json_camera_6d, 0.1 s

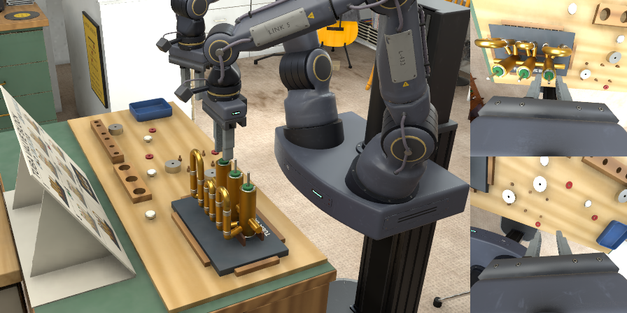R -104 -159 1414, 0 87 48, -80 -29 53, 30. L -23 -13 1169, 0 88 48, -44 -44 79, 29. Base. Camera 1583, 1 -88 -48
{"right": {"position": [-0.104, -0.159, 1.414], "rotation": [-0.603, 0.387, -0.698, -0.798, -0.292, 0.528], "gripper": 0.030}, "left": {"position": [-0.023, -0.013, 1.169], "rotation": [-0.899, 0.210, -0.384, -0.438, -0.435, 0.787], "gripper": 0.029}, "base": [0.000, 0.000, 0.000]}

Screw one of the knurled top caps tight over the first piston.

{"right": {"position": [-0.123, -0.106, 1.405], "rotation": [-0.175, 0.472, -0.864, -0.985, -0.086, 0.153], "gripper": 0.052}, "left": {"position": [-0.016, -0.040, 1.149], "rotation": [-0.899, 0.209, -0.384, -0.437, -0.436, 0.786], "gripper": 0.034}, "base": [0.000, 0.000, 0.000]}
